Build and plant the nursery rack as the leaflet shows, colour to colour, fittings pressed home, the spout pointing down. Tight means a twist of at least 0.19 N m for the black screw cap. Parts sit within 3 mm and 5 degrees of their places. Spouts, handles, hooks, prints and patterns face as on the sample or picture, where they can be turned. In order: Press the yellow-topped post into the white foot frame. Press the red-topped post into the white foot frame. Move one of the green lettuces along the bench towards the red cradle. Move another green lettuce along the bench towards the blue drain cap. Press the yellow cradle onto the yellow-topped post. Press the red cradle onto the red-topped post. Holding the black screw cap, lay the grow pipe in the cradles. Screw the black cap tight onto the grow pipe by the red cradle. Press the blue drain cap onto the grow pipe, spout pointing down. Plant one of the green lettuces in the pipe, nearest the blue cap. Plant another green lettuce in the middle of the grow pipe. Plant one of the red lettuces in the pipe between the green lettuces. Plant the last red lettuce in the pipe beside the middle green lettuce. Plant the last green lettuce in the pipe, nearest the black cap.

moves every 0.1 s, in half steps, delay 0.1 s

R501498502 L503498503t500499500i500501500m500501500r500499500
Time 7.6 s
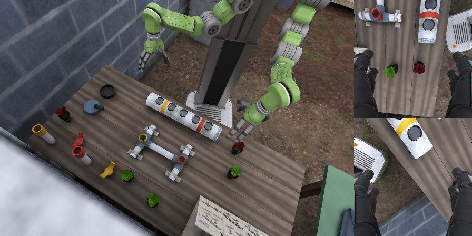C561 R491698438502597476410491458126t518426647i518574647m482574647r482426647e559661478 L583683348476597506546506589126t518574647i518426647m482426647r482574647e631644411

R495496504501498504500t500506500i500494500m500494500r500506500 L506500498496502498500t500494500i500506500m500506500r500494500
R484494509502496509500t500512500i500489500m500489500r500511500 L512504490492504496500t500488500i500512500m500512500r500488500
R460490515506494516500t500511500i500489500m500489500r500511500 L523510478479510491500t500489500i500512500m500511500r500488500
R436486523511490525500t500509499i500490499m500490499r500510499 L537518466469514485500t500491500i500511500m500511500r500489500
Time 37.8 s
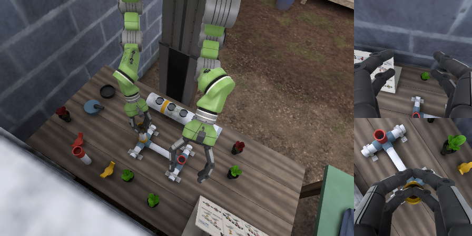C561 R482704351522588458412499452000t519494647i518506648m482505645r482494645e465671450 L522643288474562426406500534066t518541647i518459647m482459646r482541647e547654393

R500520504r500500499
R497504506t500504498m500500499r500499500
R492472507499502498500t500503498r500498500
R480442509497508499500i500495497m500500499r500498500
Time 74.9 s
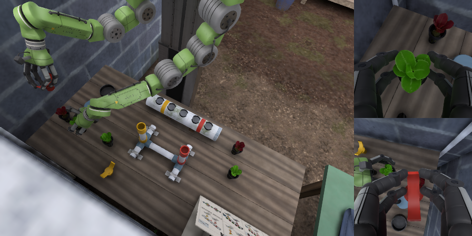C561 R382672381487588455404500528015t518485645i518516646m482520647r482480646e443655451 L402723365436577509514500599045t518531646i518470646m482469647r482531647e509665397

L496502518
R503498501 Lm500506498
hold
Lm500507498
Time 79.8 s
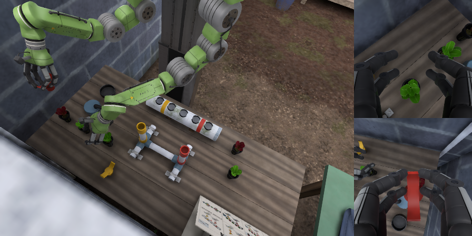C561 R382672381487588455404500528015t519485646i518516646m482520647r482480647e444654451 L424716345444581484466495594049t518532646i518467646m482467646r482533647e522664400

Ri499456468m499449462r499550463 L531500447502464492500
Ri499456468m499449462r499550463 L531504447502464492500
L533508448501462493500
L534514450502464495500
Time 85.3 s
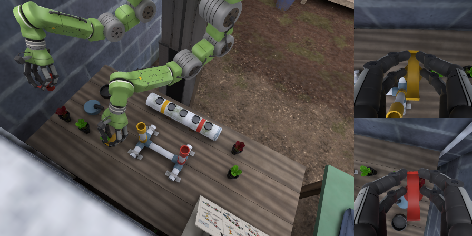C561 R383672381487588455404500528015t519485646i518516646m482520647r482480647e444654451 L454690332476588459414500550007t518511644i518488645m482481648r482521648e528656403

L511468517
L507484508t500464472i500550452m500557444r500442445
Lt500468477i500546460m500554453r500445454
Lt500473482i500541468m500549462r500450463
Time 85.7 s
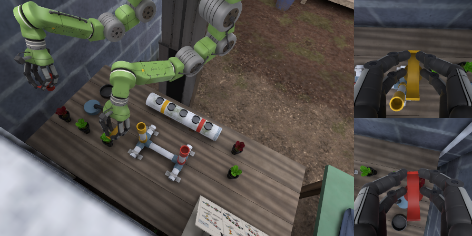C561 R383672381487588455404500528015t519485646i518516646m482520647r482480647e444654451 L456684335476588459413500550007t518511644i518488645m482481648r482521648e530653405

Li500540469m500549463r500450464
L504500503
Re499498498 L511502508e505512504
L522504515498498501500
L538508529496498502500
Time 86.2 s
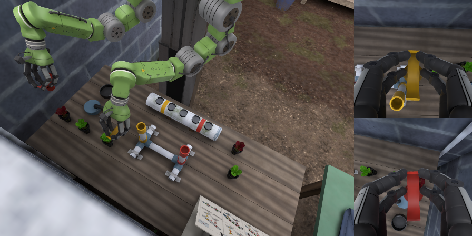C561 R383672381487588455404500528015t519485646i518516646m482520647r482480647e444654451 L457684335476588459413500550007t518511644i518488645m482481648r482521648e530654405

L552510538495500503500
L560514545493500504500t500471481i500543466m500551460r500448461
L564516547493500504500t500467476i500546459m500555452r500444453
L563518545495500503500t500464472i500550452m500558445r500441446
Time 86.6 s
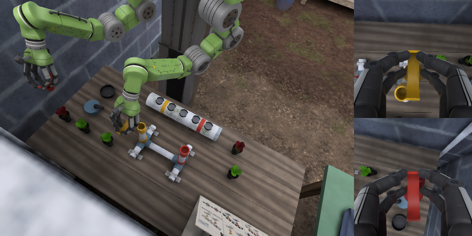C561 R383672381487588455404500528015t519485646i518516646m482520647r482480647e444654451 L466687342475586456413500549007t518511644i518488645m482481648r482521648e541658413

L556518540496500502500t500462469i500551448m500559440r500440441
L542520532496498502500
L529522521t500464471i500550451m500557444r500441445
L516522512t500468477i500546460m500554453r500445454
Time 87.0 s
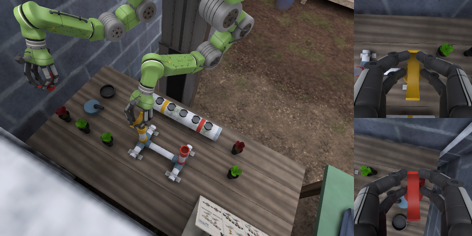C561 R383672381487588455404500528015t519485646i518516646m482520647r482480647e444654451 L477690351473584452413499549007t518511644i518488645m482481648r482521648e554661423

L507520505t500473482i500541468m500549462r500450463
L501518502t500473483i500540469m500549463r500450464
L501516502
L501514502
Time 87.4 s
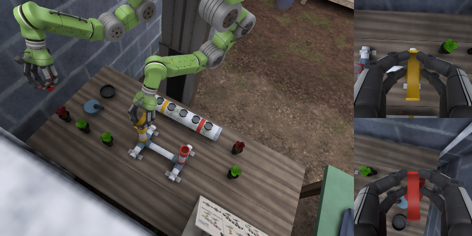C561 R383672381487588455404500528015t519485646i518516646m482520647r482480647e444654451 L479694352473584452412500548007t518511644i518488645m482481648r482521648e557662425

L504512503
L503506501t500471481i500543466m500551460r500448461
hold
Lt500467476i500546459m500555452r500444453
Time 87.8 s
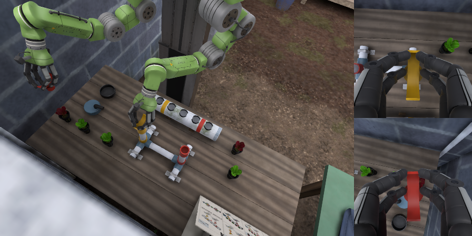C561 R383672381487588455404500528015t519485646i518516646m482520647r482480647e444654451 L479697352473584452412500548007t518511644i518488645m482481648r482521648e557662425

Lt500471481i500543466m500551460r500448461e499518498
Lt500467476i500546459m500555452r500444453e499518498
hold
Lt500472481i500542467m500550461r500449462
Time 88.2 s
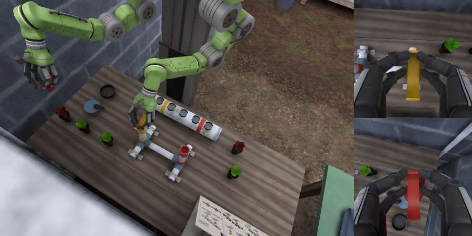C561 R383672381487588455404500528015t519485646i518516646m482520647r482480647e444654451 L479697352473584452412499548007t518511644i518488645m482481648r482521648e557664425

L503500501t500467476i500546459m500555452r500444453
L503508501t500464472i500549452m500558445r500441446
L503516501
L503524501t500467476i500546459m500555452r500444453
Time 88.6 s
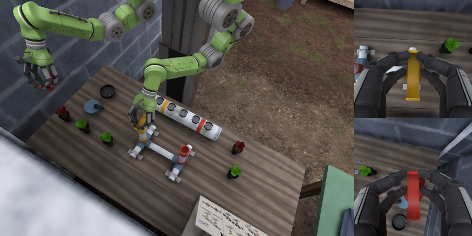C561 R383672381487588455404500528015t519485646i518516646m482520647r482480647e444654451 L479698352473584452412499548007t518511644i518488645m482481648r482521648e557664425

L504530503
L504536503t500464472i500550452m500558445r500441446
L504548503t500462469i500551448m500559441r500440442
L504558503
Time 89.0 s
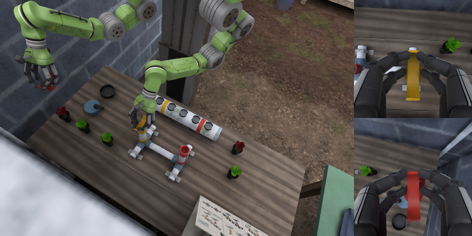C561 R383672381487588455404500528015t519485646i518516646m482520647r482480647e444654451 L479700352472583451412499548007t518511644i518488645m482481647r482521647e557665425

L505564502m500559442r500440443
L505564502
L505562502m500559444r500440445
L505556502
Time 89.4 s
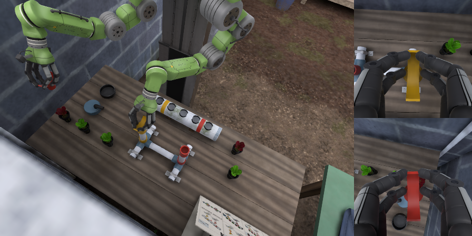C561 R383671382486588455404500528015t519485646i518516646m482520647r482480647e444654451 L479701352471582450412499548007t518511643i518488644m482480646r482522646e558665425

L505546502
L505526502
L505508502
L504498503
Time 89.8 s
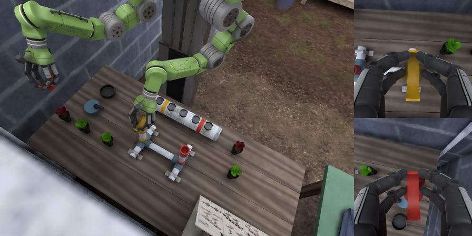C561 R383672381486588455404500528015t519485646i518516646m482520647r482480647e444654451 L479701352472582450412499548007t518511643i518488644m482480646r482521646e558665425

L504492503
L504490503
hold
hold
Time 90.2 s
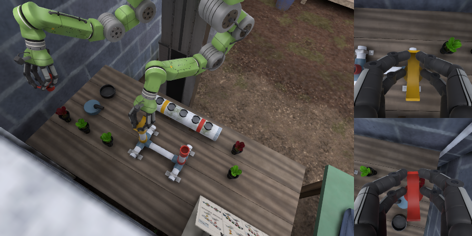C561 R382672381487588455404500528015t519485646i518516646m482520647r482480647e444654451 L479701352473583451412499548007t518511643i518488644m482480646r482521646e558665426

hold
L504492503
L504496503
L504500503
L504502503t500463471i500551450m500558445
Lt500473481i500541467m500550463r500449463
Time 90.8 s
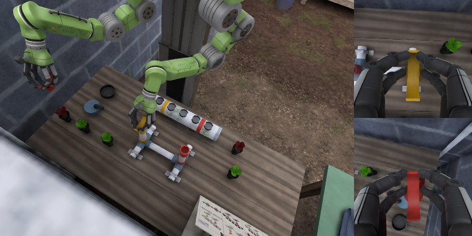C561 R383672381487588455404500528015t519485646i518516646m482520647r482480647e444654451 L479701352472583451412499548007t518511643i518488644m482480646r482521646e558665426

Lt500496497i500513493m500521490r500477490
Lt500515503i500486502m500494500r500504500
Lt500519503i500481502m500490500r500508500
Lt500521504i500477503m500488500r500509500
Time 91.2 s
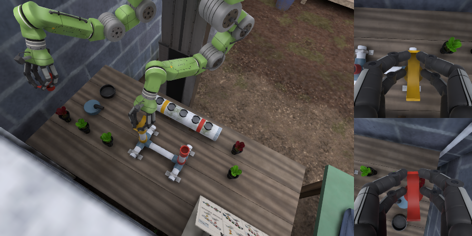C561 R383672381487588455404500528015t519485646i518516646m482520647r482480647e444654451 L479701352473583452412499548008t518513643i518488644m482481646r482522646e558665425

Rt500530485m499449460r499550461 Lt500511502i500489502m500492501r500508501
Lt500501501i500498501m500497501r500503501
Lt500497500i500502500r500499500
Lm500501500
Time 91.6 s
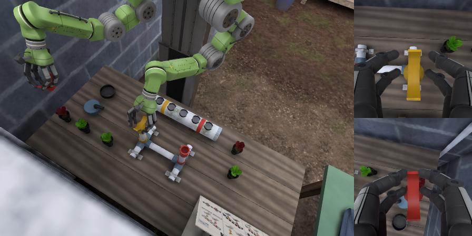C561 R383672381487588455404500528015t519485646i518516646m482520646r482480647e444654451 L479701352473584452412500548047t518532647i518469647m482470647r482531647e558665425

hold
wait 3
L501502502
hold
L501500502
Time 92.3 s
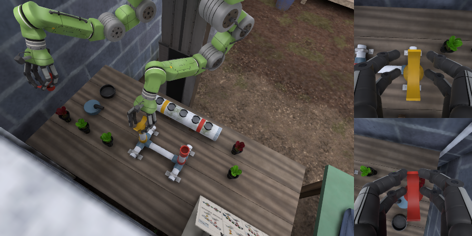C561 R383672381487588455404500528015t519485646i518516646m482520646r482480647e444654451 L479701352473584452412500548043t518529647i518471647m482471647r482529646e557665425

hold
hold
L506488506t500504500i500496500m500496500r500504500
L508472511
L513448520m500497500
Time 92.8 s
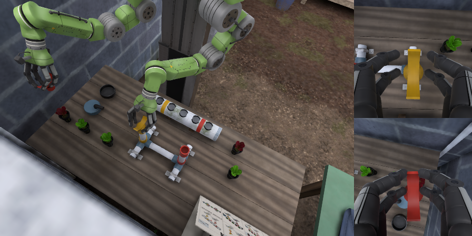C561 R383672381487588455404500528015t519485646i518516646m482520646r482480647e444654451 L479700352473584452412500548046t518531647i518469647m482469647r482531646e558665425

L517428518498500501500t500502500i500498500m500498500r500502500
L521424484494498501500t500507500i500493500m500493500r500507500
L520430444492496502500t500512500i500488500m500488500r500512500
L518440415492494502500t500516500i500484500m500484500r500516500
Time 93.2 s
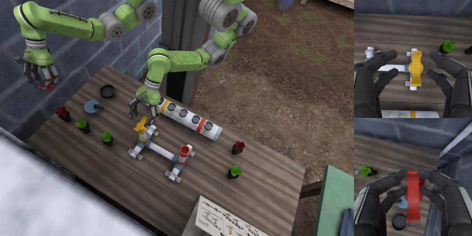C561 R383672381487588455404500528015t519485646i518516646m482520646r482480647e444654451 L483686352473582450412500548057t518537647i518464647m482464647r482536647e559661426

L517446405491494505500t500517500i500482500m500482500r500518500
L522450402490494503500t500512500i500486500m500486500r500514500
L527450403490494503500
L532448408488494504500
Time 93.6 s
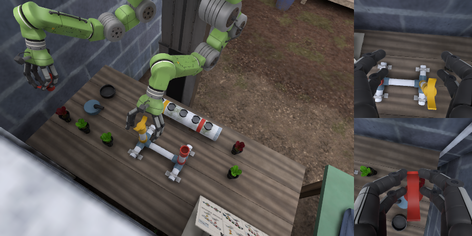C561 R382672381487588455404500528015t519485646i518516646m482520646r482480647e444654451 L486675331473579444410501544095t518556647i518445647m482445647r482555647e550660420

L538448411488494504500
L547448415488494504500
L554448419488494504500
L560448422488492504500
